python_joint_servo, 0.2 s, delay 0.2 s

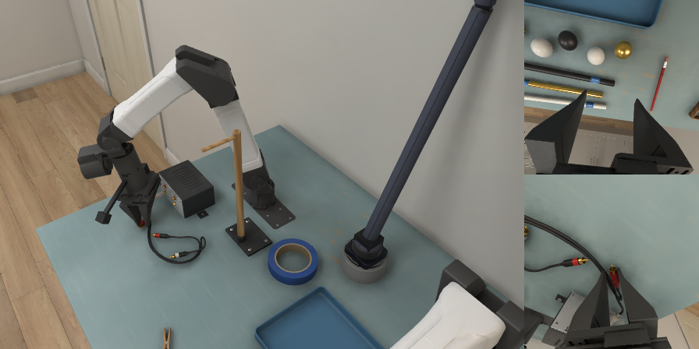R joints -27 16 111 62 90 109, 347 -399 14, -14 7 -99, 68 -72 -15, 20. L joints 1 21 81 75 89 -1, 398 292 112, 5 -3 -100, 4 100 -2, 75. Camera 559 381 831, -44 -61 -66, -81 59 0
right.servo_j([-0.470, 0.284, 1.939, 1.078, 1.569, 1.910])
right.gripper.move(0.020)
left.servo_j([0.015, 0.374, 1.405, 1.308, 1.546, -0.020])
left.gripper.move(0.075)

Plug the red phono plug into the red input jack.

right.servo_j([-0.490, 0.270, 1.962, 1.054, 1.536, 1.876])
right.gripper.move(0.011)
